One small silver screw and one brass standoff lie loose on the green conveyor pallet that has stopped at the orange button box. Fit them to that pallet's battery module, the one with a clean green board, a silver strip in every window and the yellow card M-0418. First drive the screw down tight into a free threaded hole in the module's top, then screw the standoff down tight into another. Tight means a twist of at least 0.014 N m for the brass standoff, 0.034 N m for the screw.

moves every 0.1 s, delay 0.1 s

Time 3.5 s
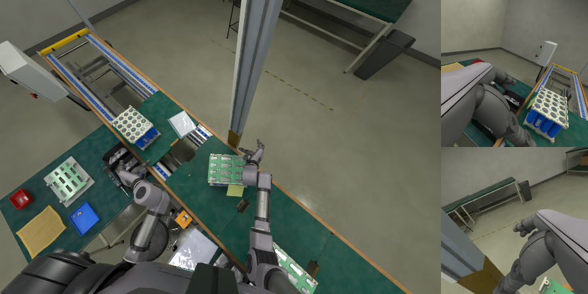C569 R538695329467555577593502538096t515488623i526605624m505606625r484606622l460602603e531652202 L397668296486561578599508512096t515512623i526395624m505394625r484394622l460398603e417643182

Lm500503500
Lm500520498r501513501l501503502
Lm500547483r503539494l505524506
Li500501500m500556459r505560468l511555493
Lm500539454r504551451l512560464
Lm500515467r501525453l507536452
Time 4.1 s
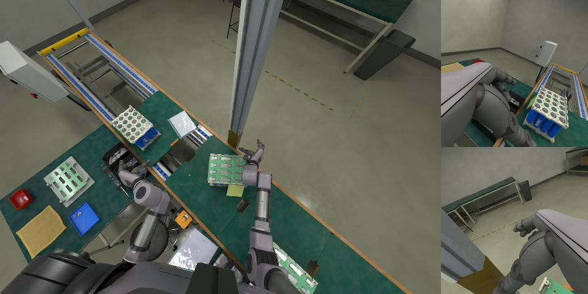C569 R538695329467555577593502538096t515488623i526605624m505606625r484606622l460602603e531652202 L397668296486561578599508512079t515512623i526395625m505441607r487436613l466426609e417643182

Lr500505474
Ll500500489
Ll500499496
Rm500497500
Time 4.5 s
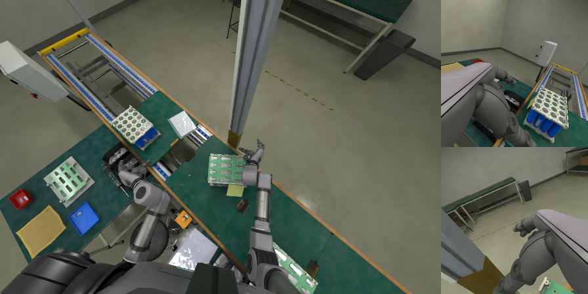C569 R538695329467555577593502538096t515488623i526605624m505606625r484606622l460602603e531652202 L397668296486561578599508512071t515512623i526396624m505456574r489460567l473463562e417643182

Rm500480498r501487501l501497502
Rm500453483r503461494l505476506
Ri500499500m500444459r505440468l511445493
Rm500461454r504450451l512440464
Rm500485467r501476453l507464452
